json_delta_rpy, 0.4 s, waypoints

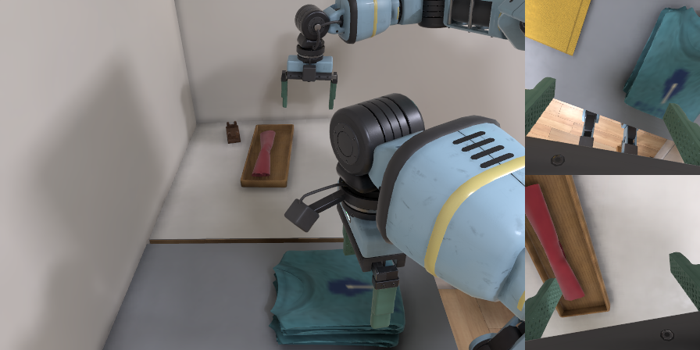R 424 -584 161, 6 -1 -100, -97 23 -6, 110. L 484 92 229, 0 0 -100, 0 -100 0, 110. Base. Camera 621 466 656, -5 -83 -56, -99 11 -8

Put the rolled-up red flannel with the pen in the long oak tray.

{"done": true}
